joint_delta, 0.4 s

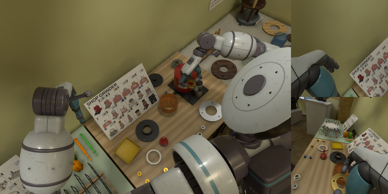R joints 84 53 -58 116 107 -78 -26, 531 -113 225, -30 1 -95, 3 100 0, 30, tips 23 24 136, 24 92 136, 9 56 78. L joints 33 83 33 124 86 -95 30, 517 479 509, 0 0 -100, -100 0 0, 119, tips 21 14 152, 30 -130 154, 6 -130 154. Torso joints 448. Base. Camera -4 361 1208, 51 -18 -85, -45 -89 -9

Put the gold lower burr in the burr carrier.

R536468500389530429410485t501520494i503483494m500500500 B500500500
